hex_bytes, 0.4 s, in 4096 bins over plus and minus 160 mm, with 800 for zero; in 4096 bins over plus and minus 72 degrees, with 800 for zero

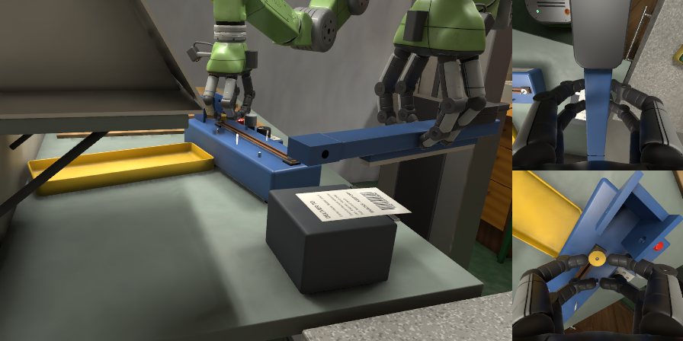R -40 215 858, 3 100 -1, 38 0 92, 23, tips 18 -20 131, 18 20 130, -18 10 127, -18 -10 128. L 203 132 518, 0 100 0, 52 0 -86, 29, tips 19 22 146, 18 -23 146, -18 -23 146, -18 22 146. Base. Camera 292, 2 35 94, 100 -5 0

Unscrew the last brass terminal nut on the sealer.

8287877F681C7FFBA8D3C8008128018007E680E80085A81A8007A681A800800800800800800E31800800800800800800800800800800800800800800800
